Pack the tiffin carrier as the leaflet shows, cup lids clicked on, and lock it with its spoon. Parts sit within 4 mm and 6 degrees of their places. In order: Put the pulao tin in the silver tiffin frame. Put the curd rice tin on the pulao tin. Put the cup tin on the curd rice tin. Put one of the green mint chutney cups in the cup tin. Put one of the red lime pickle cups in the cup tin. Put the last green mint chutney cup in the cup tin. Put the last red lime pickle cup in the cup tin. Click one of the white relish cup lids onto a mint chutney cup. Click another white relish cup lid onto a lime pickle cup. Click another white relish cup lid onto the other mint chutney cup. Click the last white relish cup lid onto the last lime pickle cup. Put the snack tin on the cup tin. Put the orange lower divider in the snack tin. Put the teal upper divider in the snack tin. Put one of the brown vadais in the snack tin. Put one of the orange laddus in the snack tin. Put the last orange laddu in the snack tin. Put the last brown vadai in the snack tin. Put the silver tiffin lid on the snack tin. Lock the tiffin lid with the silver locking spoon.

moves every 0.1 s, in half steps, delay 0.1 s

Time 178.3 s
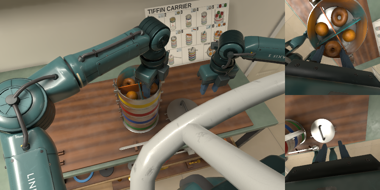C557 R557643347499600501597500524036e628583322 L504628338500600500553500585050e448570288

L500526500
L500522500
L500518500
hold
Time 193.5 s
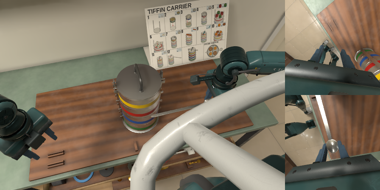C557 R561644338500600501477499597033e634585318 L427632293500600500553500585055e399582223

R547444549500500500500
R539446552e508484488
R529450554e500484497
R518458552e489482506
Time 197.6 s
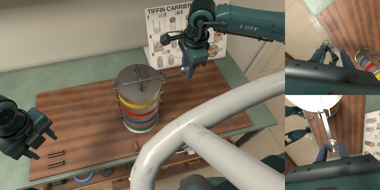C557 R533624354500600501477499597033e604573331 L427632293500600500553500585055e399583223

R483500495499500501500
hold
hold
hold
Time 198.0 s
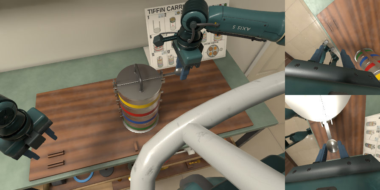C557 R531624353500600500477500597033e602573332 L427632293500600500553500585055e399583223

hold
R496498502
R493498502
R493498502
R494498500
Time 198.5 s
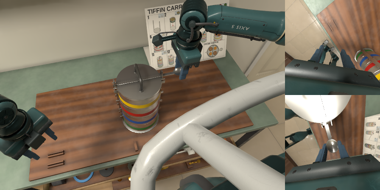C557 R529624354500600500477500597033e601573332 L427632293500600500553500585055e399583223

R494500497
R494500497
hold
hold
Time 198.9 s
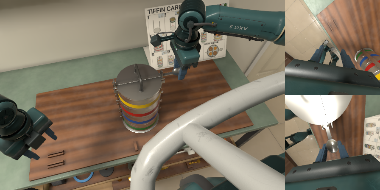C557 R528624353500600500477500597033e600573332 L427632293500600500553500585055e399583223

hold
R491500498
R484500496
R479500494
R477500495
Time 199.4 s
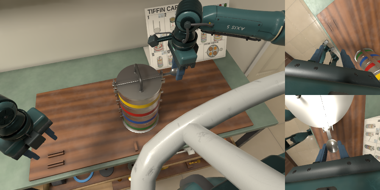C557 R526624353500600500477500597033e597573333 L427632293500600500553500585055e399583223

R480500495
R486502498
R493502499
R499500499
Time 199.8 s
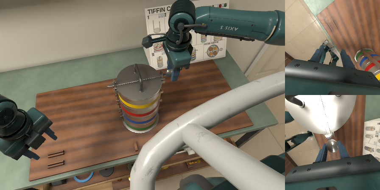C557 R522624352500600500477500597033e594573333 L427632293500600500553500585055e399583223

hold
hold
R500500500500500500517
hold
hold
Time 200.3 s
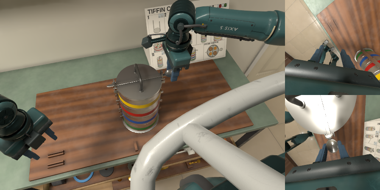C557 R522624352500600500477500597041e595573333 L427632293500600500553500585055e399583223

hold
R500498500
R500486500
R504468501
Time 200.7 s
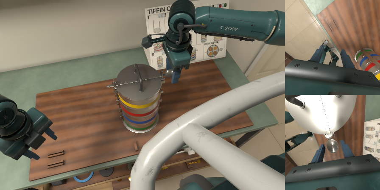C557 R522624352500600500477500597050e594572333 L427632293500600500553500585055e399583223

R523448505
R543436510
R553442513
R554456515500500500530
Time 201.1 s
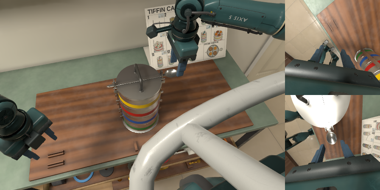C557 R529612353499600501477499597050e600569331 L427632293500600500553500585055e399583223

R543472512
R529482507
R514490502
hold
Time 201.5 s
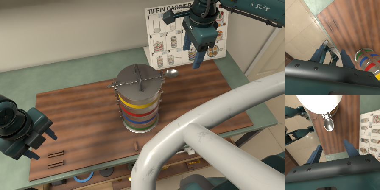C557 R537607355499600500477499597079e605568329 L427632293500600500553500585055e399583223

hold
hold
hold
hold
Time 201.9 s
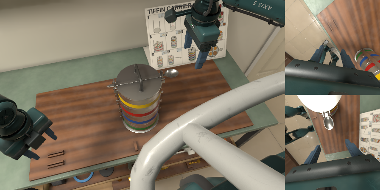C557 R537607355500600500477499597080e605568329 L427632293500600500553500585055e399583223

hold
hold
hold
hold
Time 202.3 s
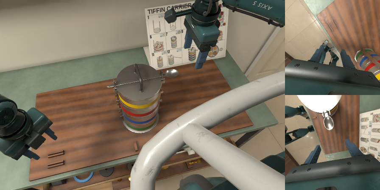C557 R537607355500600500477499597080e605568329 L427632293500600500553500585055e399583223

done
